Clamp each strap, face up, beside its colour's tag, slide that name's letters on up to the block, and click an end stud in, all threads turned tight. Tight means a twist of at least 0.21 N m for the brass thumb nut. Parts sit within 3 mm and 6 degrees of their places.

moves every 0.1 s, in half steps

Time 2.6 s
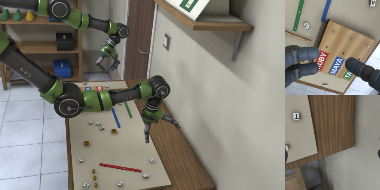C531 R536688484547587513584451524126t500425646i512574647m488574647e441639458 L463674597499600500416499446031t500524629i512476630m488476630e404587573

Lt500494497i500505498m500505498
Lt500498500i500502500m500502500
Lt500493497i500505498m500505498
Lt500501501i500499501m500499501
Lt500502501i500500501m500500501
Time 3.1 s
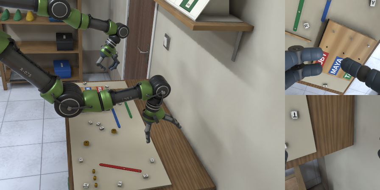C531 R536688484547587513584451524126t500425646i512574647m488574647e441639458 L463674597499600500416499446023t500520628i512480630m488480630e404587573

Lt500503502
R496496500502500499500
R494496501
R493496499
hold
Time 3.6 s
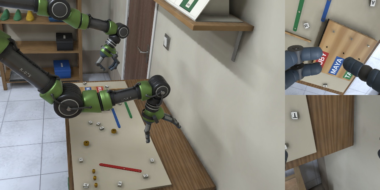C531 R535688484547587513584451523126t500425646i512574647m488574647e440639458 L463674597499600500416499446025t500522629i512479630m488479630e404587573

hold
hold
B500501499
B503507495
B508518488
B513530479
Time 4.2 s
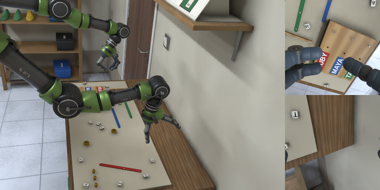C531 R535688483548587513584451522126t500425646i512574647m488574647e439640459 L465674597499600500415500447025t500522629i512479630m488479630e405587575

B518540471
B522549465
B525556461
B526559458
B527559457
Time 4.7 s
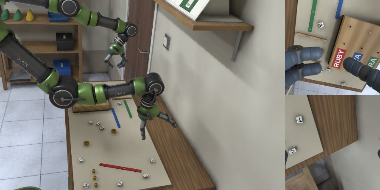C531 R531688487549587506586451511126t500425646i512574647m488574647e433639474 L475674609499600500409499459025t500522629i512479630m488479630e414587593

B526558458
B525554461
B521547466
B517538472
B512528480
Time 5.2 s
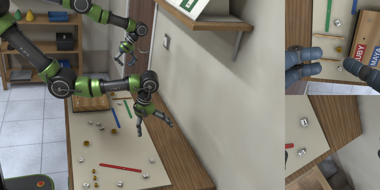C531 R527688489549587500587451500126t500425646i512574647m488574647e428640490 L488675618499600500404499470025t500522629i512479630m488479630e425587610

B507517488
hold
hold
L488494491
hold
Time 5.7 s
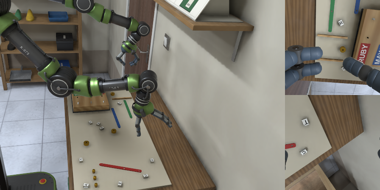C531 R526688489549587499587451497126t500425646i512574647m488574647e427640492 L491674618499600500404500473025t500522629i512479630m488479630e427586613

hold
hold
hold
hold
hold
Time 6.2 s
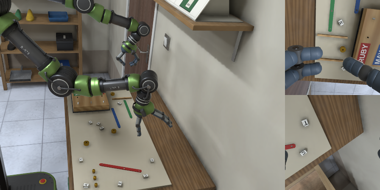C531 R526688490549587499587451497126t500425646i512574647m488574647e427640492 L491674619499600500404499473025t500522629i512479630m488479630e427587613

hold
hold
hold
hold
R497504502e505502502 L492506502e498520501
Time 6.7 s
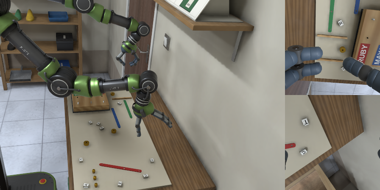C531 R526688489549587499587451497126t500425646i512574647m488574647e427640492 L491674618499600500404499473025t500522629i512479630m488479630e427587613

R497520502e505518502 L492520502e498536501
R496540500e505536502 L491538500e496558500
R496556500e505546502 L491552500e496574500
R498560501e505548502 L493558499e495578498
R498556501e505550502 L493556499e496572500
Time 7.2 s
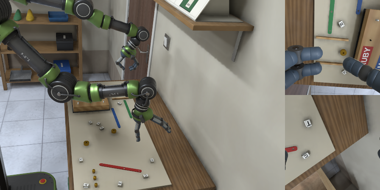C531 R526697489549587499587451497126t500425646i512574647m488574647e427647492 L491683619499600500404499473025t500522629i512479630m488479630e427596613

R498542501e507548501 L491544500e500550500
R497522502 Le503530501
hold
hold
hold
